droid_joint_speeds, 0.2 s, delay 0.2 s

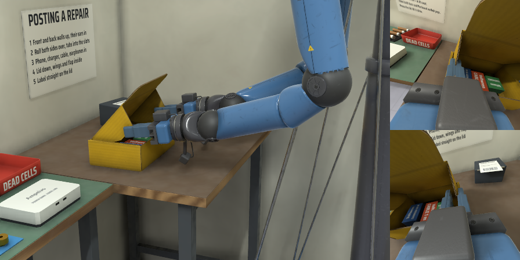R joints -44 -6 79 -99 -38 110, 507 11 103, 98 10 -14, 10 -99 -4, 17. L joints -12 -22 92 -116 -24 123, 480 213 102, 98 16 -15, 17 -98 4, 2. Torso joints 745. Base. Camera -241 1262 492, 43 -85 -29, -89 -45 0

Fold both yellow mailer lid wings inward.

[-0.38, -0.38, 0.45, 0.26, -0.36, -0.25, 0.75, -0.01, -0.01, 0.01, 0.01, -0.01, -0.01, 1.00, 0.000, 0.000, 0.000, 0.00]
